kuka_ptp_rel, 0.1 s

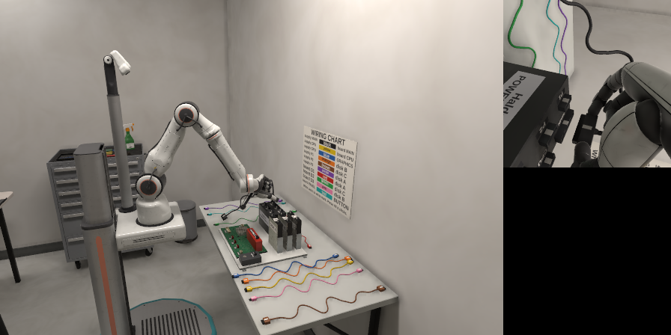R joints 15 24 124 89 61 128, 683 29 169, 85 2 -52, -1 100 1, 28, tips 23 32 155, 24 100 157, 9 64 89, -14 61 80, -31 59 72. Torso joints 535. Base. Camera 36 -1400 814, 33 90 -29, 94 -34 -1

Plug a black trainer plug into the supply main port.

PTP_REL {A1 0.28, A2 0.84, A3 -0.40, A4 -0.47, A5 0.89, A6 -0.68}
GRIP(13.2)
